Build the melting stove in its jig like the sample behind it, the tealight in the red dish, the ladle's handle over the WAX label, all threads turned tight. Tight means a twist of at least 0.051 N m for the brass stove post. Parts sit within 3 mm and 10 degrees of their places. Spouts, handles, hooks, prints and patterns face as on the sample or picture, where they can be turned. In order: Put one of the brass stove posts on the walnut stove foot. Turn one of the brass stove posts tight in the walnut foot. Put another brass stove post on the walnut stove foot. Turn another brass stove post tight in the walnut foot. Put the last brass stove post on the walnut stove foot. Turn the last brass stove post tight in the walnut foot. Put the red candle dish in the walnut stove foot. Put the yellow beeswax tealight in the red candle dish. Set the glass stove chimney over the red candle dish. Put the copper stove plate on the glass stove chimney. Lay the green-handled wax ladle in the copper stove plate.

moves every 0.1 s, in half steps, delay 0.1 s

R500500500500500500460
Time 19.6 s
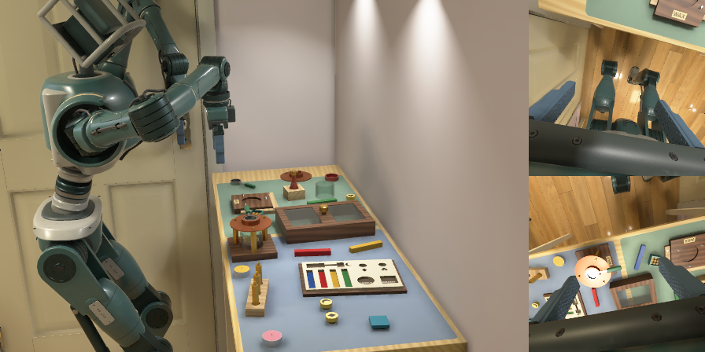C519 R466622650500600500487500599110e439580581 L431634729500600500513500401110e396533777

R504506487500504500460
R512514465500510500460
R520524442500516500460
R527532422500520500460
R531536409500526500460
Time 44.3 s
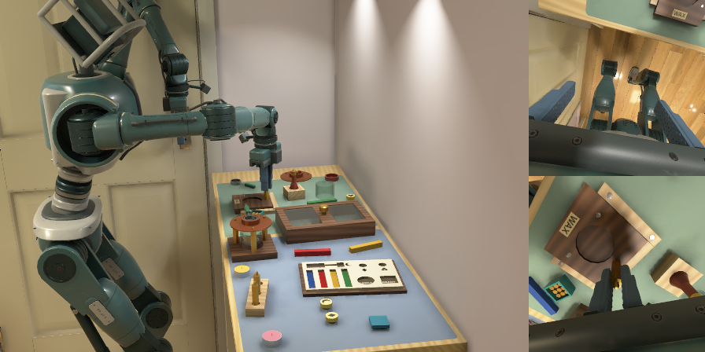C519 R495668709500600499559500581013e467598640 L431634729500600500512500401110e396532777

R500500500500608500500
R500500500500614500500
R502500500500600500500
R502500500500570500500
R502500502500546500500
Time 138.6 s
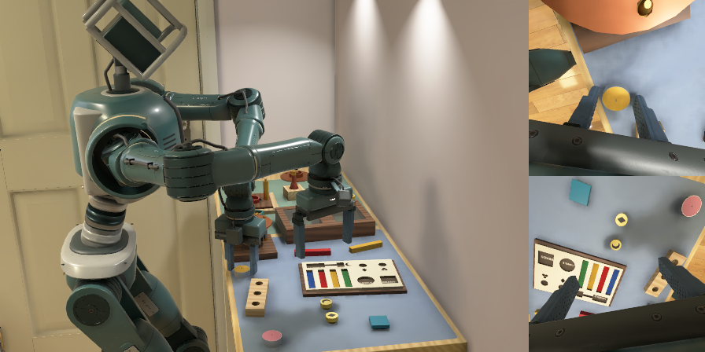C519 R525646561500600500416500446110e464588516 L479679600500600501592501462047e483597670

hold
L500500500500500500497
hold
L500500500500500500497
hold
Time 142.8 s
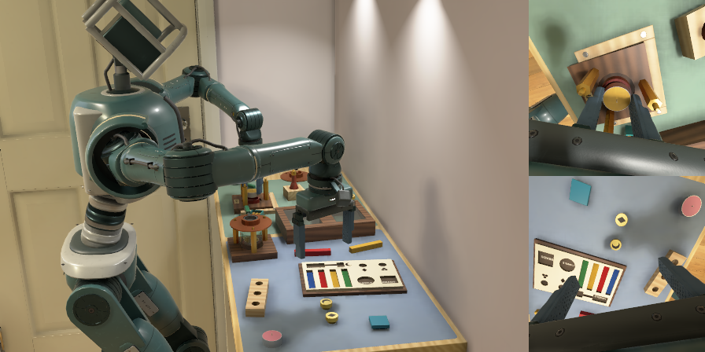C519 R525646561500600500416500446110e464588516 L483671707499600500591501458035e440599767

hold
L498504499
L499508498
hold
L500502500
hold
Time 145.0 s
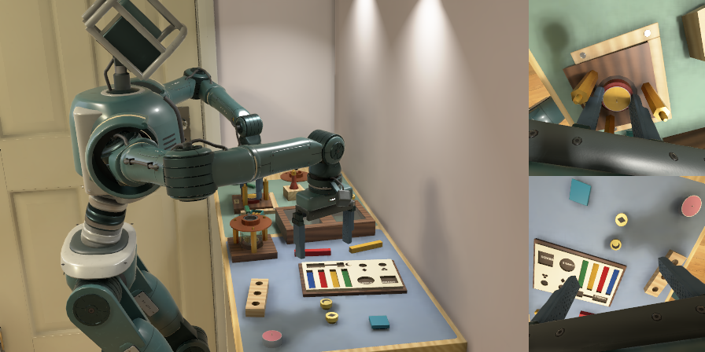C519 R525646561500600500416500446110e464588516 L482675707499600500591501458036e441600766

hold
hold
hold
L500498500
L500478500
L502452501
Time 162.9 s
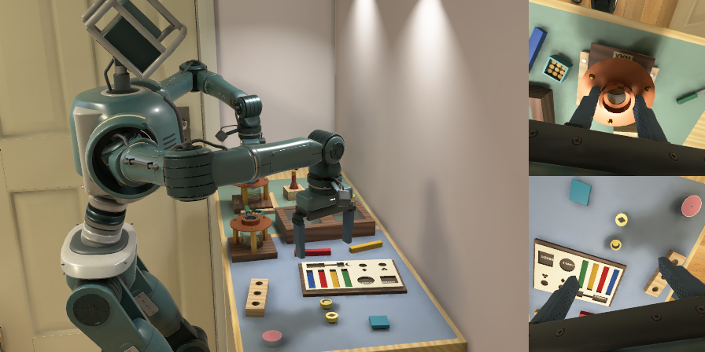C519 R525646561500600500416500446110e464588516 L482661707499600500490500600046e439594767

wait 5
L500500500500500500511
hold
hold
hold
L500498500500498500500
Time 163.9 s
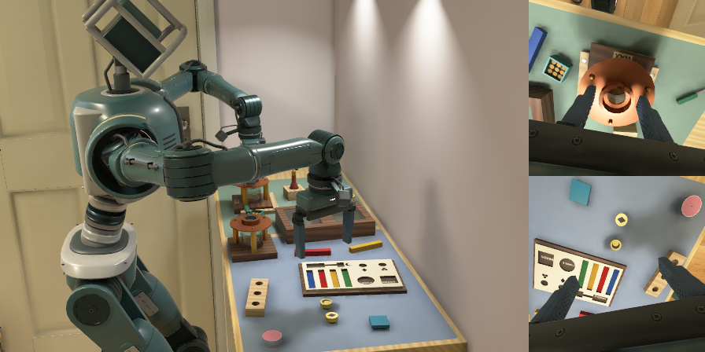C519 R525646561500600500416500446110e464588516 L482661707499600500490500600057e439594767

L499482502500486500500
L499462504500468500500
L497456516500448500500
L498462533500434500495
L496476547500426500500
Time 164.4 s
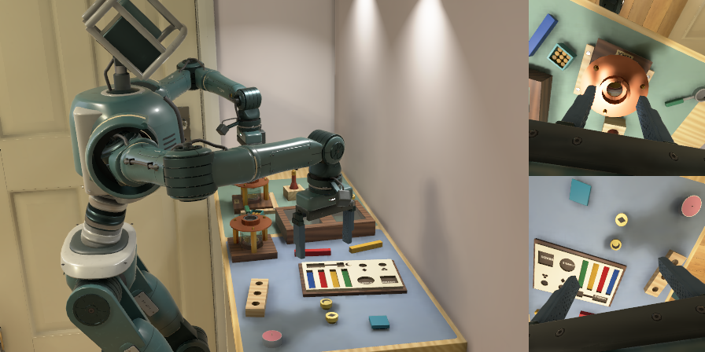C519 R525646561500600500416500446110e464588516 L482653710499600500456500590052e434593768

L497488553500426500495
L496496555501426498500
L495498557501426498495
L495500557500426500500
L495500557500424500495
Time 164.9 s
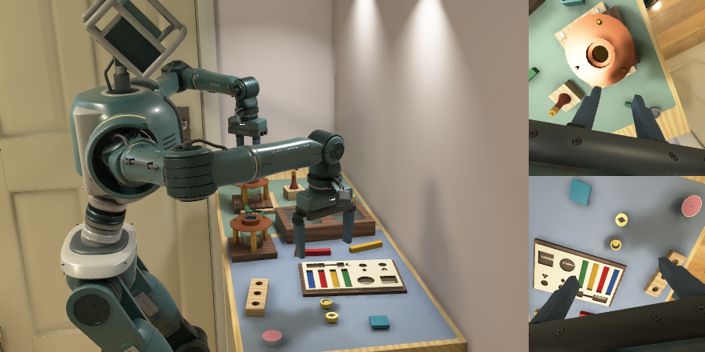C519 R525646561500600500416500446110e464588516 L481651725500600499408501540042e421597772

L495500557502426501500
L495500557502426501495
L496504555500426500500
L496510555500426500495
L496522549500426500500
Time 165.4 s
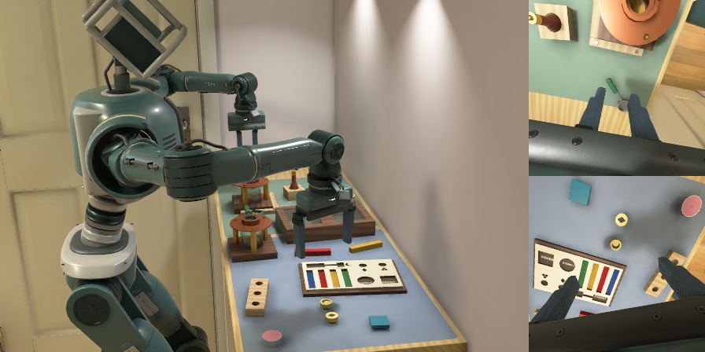C519 R525646561500600500416500446110e464588516 L480651739500600500403500477028e411600773

L498534541500428500500
L497548530502436501500
L499560518502450501500
L500562506500470500500
L502560501
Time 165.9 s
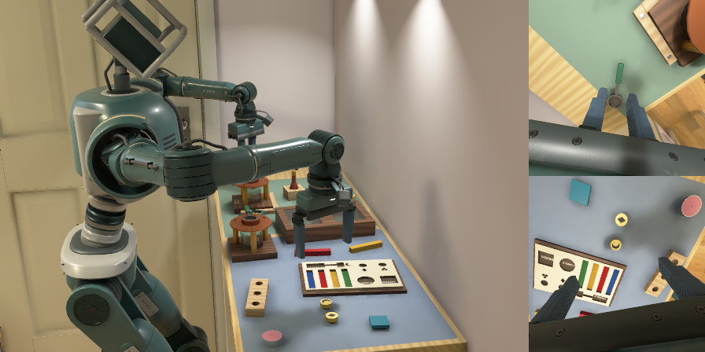C519 R525646561500600500416500446110e464588516 L479664748500600500430500428027e409602773

L500550500
L500536500
L500518500
L500506500
hold
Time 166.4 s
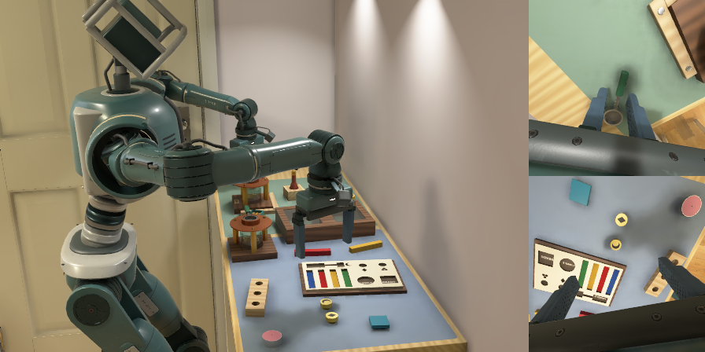C519 R525646561500600500416500446110e464588516 L479673748500600500432500427027e410603773

hold
L497516495
L497534491
L498536493
L499528498
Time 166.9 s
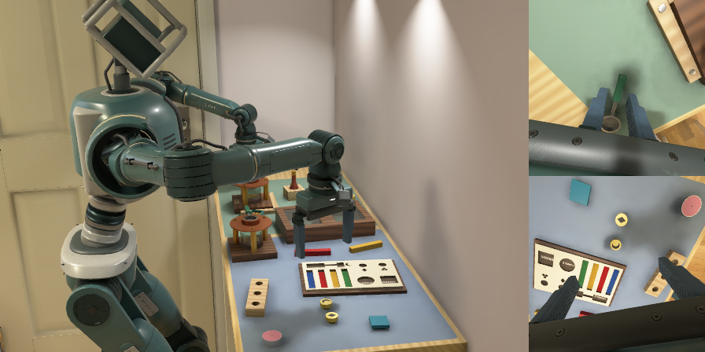C519 R525646561500600500416500446110e464588516 L479679746500600500432500427027e411603773

L498516499
hold
hold
L500500500500498500492
hold
hold
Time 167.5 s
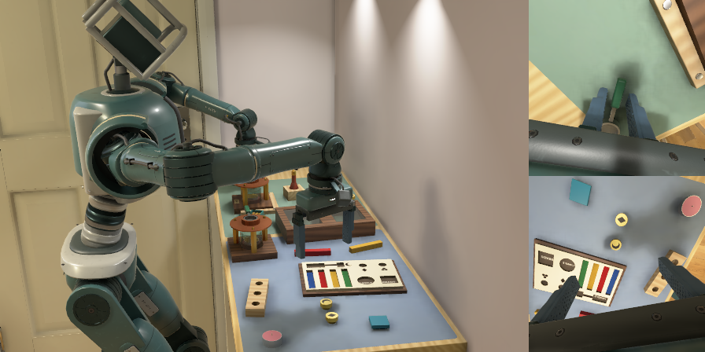C519 R525646561500600500416500446110e464588516 L478681746500600500432500426027e412603773

hold
hold
hold
L500500500500500500492
hold
L500500500500500500495
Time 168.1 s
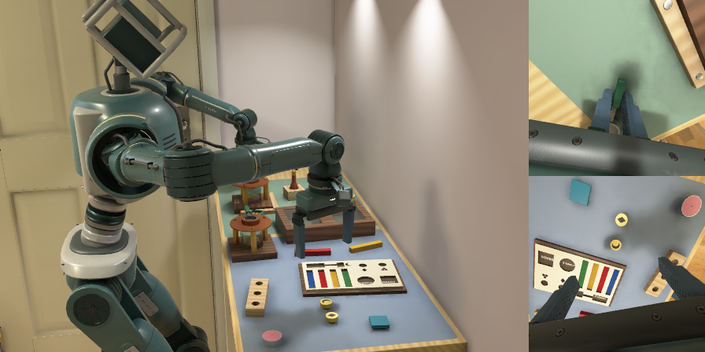C519 R525646561500600500416500446110e464588516 L478681746500600500432500426012e412603773

hold
L500500500500500500496
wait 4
L500474500
L500444500
L500416500
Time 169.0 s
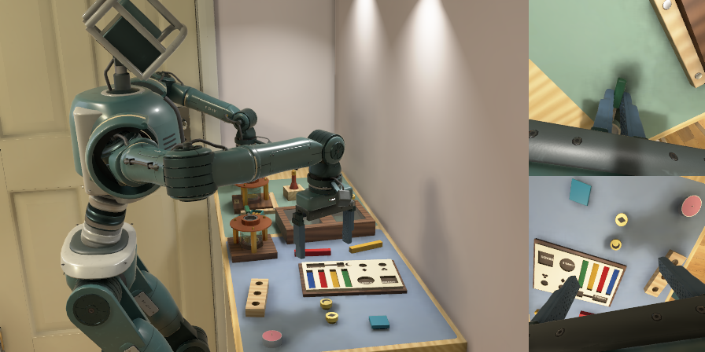C519 R525646561500600500416500446110e464588516 L479677746500600500432500426011e410603773

L499402498500506500500
L498410493500526500500
L498428487500550500500
L495446474499566502500
L493460462501572502500
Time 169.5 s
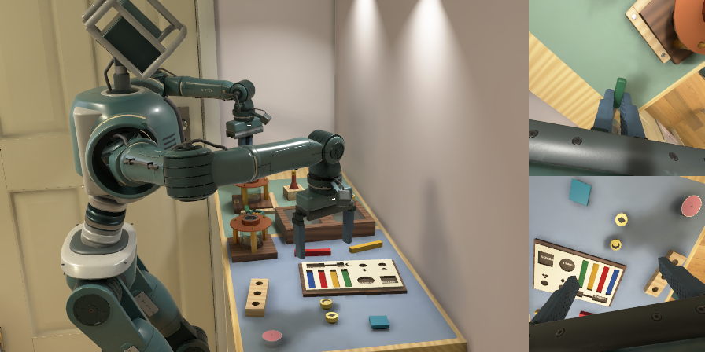C519 R525646561500600500416500446110e464588516 L478655744501600500416501446011e408601773

L489478453502574501500
L486490448500574500500
L487496446500574500500
L487500446499574502500
L488500444499572502500e526490497
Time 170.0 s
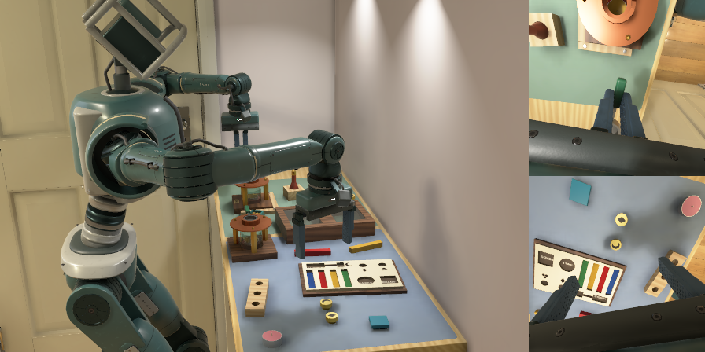C519 R525646561500600500416500446110e464588516 L475650731500600501401500513011e413600773

L488500444500572500500e526488497
L488500444500574500500e532492497
L487500446499574502500e535492496
L489502447499574502500
L489504447500572500500
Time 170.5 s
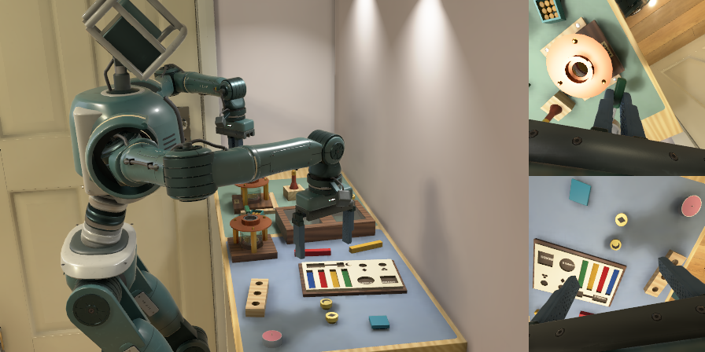C519 R525646561500600500416500446110e464588516 L471651715499600500437499578011e422598772

L488512448500572500500
L490518455500566500500
L493522473500552500500
L497522489500536500500
L499514498498518499500
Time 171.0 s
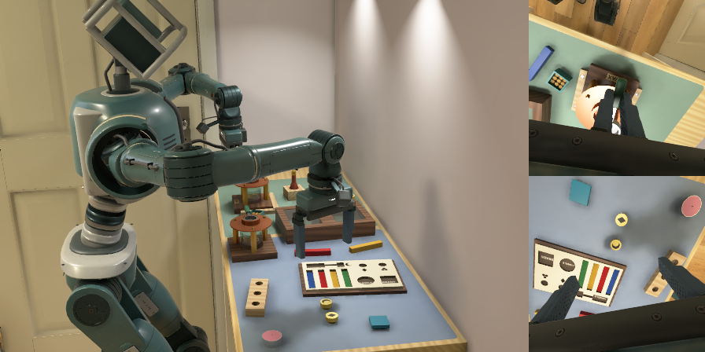C519 R525646561500600500416500446110e464588516 L469655705500600501484499599011e431598770

L500504500498506499500
hold
hold
L502504501
L502508501
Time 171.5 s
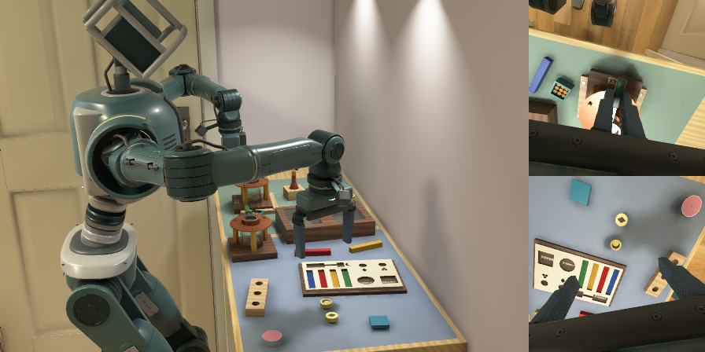C519 R525646561500600500416500446110e464588516 L469656705500600500489500599011e430598770

L500508500499500502500
hold
L500500500
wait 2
L502502501
L502506501
L500510500
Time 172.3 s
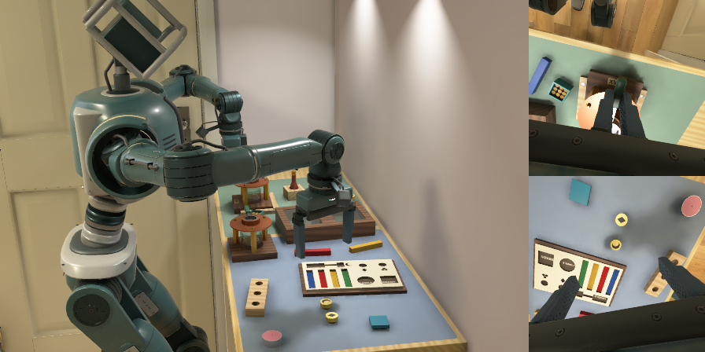C519 R525646561500600500416500446110e464588516 L469658705499600500489500599011e431599770

L500510500
L500510500501502498500
L500500500500500500500
hold
hold
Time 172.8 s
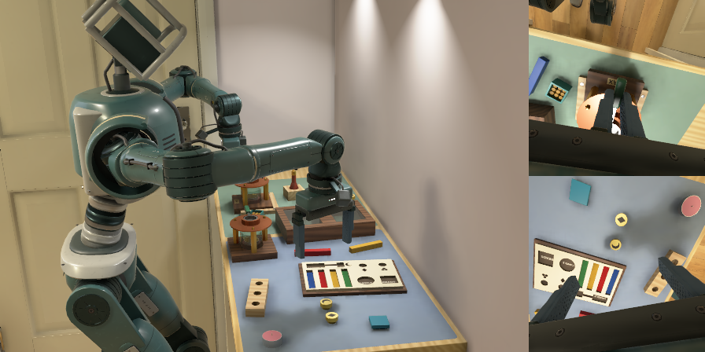C519 R525646561500600500416500446110e464588516 L469659705500600500489500599011e431599770

hold
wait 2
L498494499498502499500
L498490499498504499500
L499492502
hold
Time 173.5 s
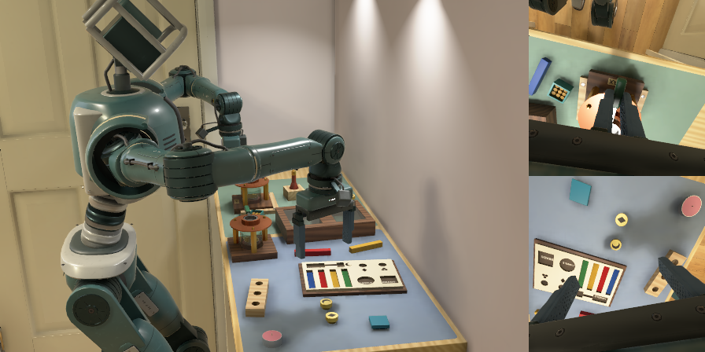C519 R525646561500600500416500446110e464588516 L469657705500600499491501600011e430599770

hold
hold
L501502498
L501504498
L500508500
L500510500501500498500
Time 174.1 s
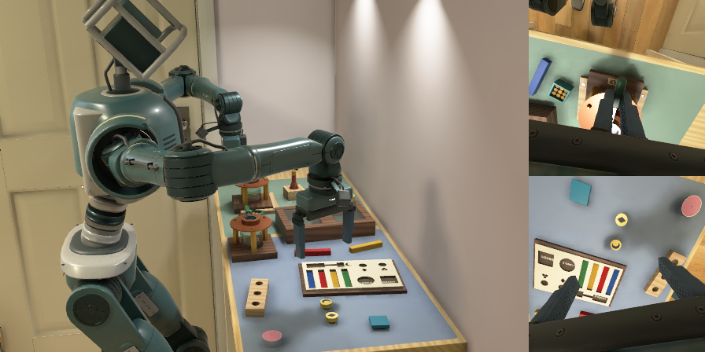C519 R525646561500600500416500446110e464588516 L469658705500600499491501600011e430599770

L500510500
L500508500
L500508500
L500510500
L500508500
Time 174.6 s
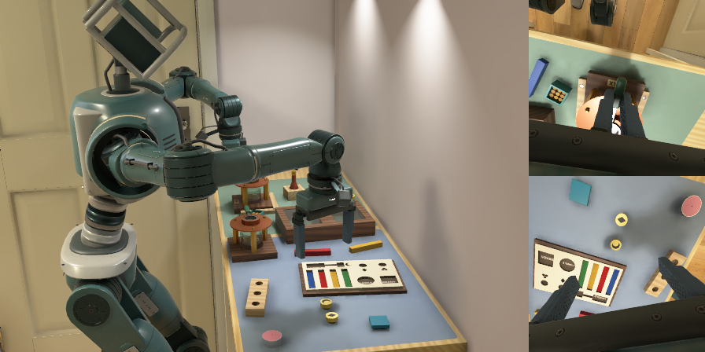C519 R525646561500600500416500446110e464588516 L469661705500600499491501600011e430600770

hold
hold
L500502500500500500511
hold
hold
hold
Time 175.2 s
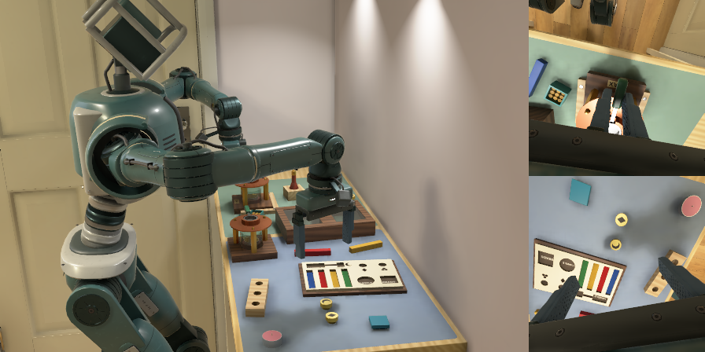C519 R525646561500600500416500446110e464588516 L469661705501600499491501600021e430600770

L499488502
L499468502
L500444500
L500422500
L499412510500500500540
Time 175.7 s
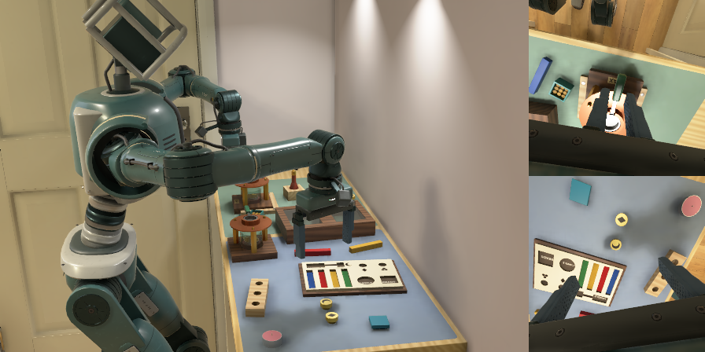C519 R525646561500600500416500446110e464588516 L469652706501600499491501600022e429597770

L495418530499502502540
L492438548499500502540
L492466562500500500540
L494488563502500501540
L493498552502500501540
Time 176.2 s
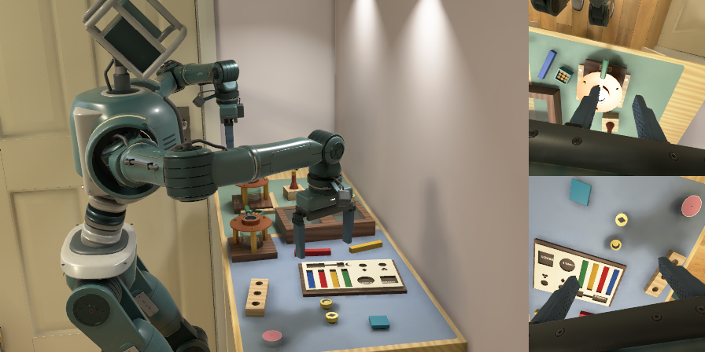C519 R525646561500600500416500446110e464588516 L468636717501600499491501600055e417597772

L495500536502500501540
L499500516500500500540
L501500504500500500533
hold
hold
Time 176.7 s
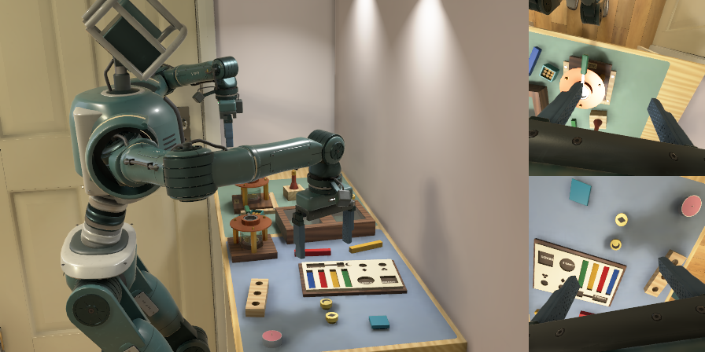C519 R525646561500600500416500446110e464588516 L467636723500600500491500600100e413598773

hold
hold
hold
hold
hold
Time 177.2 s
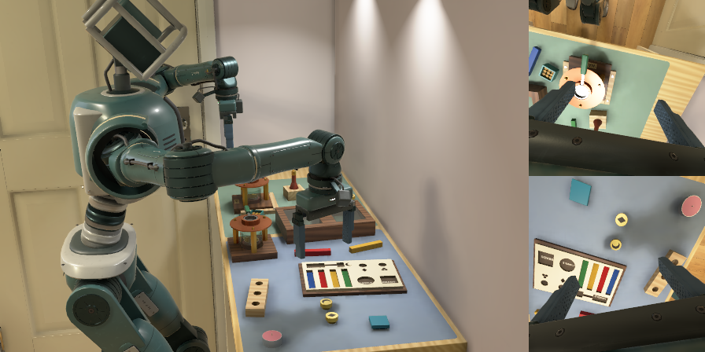C519 R525646561500600500416500446110e464588516 L467636723500600500491500600110e413598773

hold
hold
hold
hold
hold
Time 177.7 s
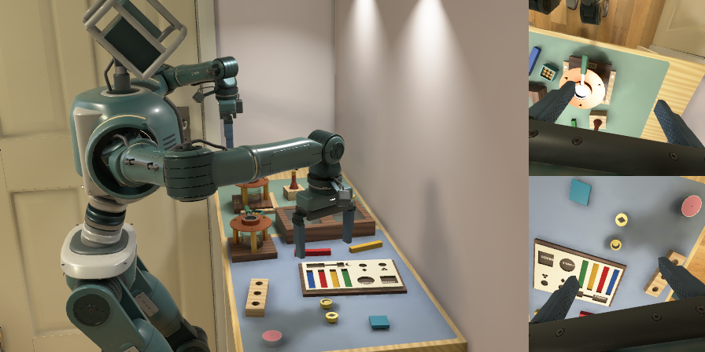C519 R525646561500600500416500446110e464588516 L467636723500600500491500600110e413598773

done
